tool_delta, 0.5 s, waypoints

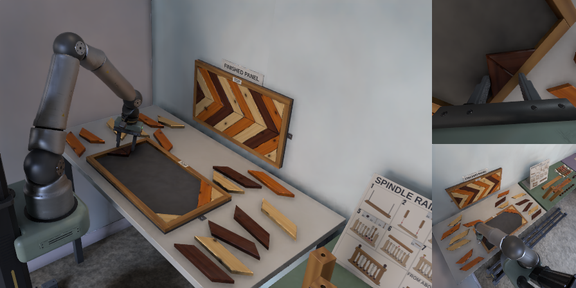R -330 861 1484, -17 98 1, -98 -17 6, 53. Base. Camera 888, 3 49 87, 100 -6 0

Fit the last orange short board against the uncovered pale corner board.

R499502483501501498500
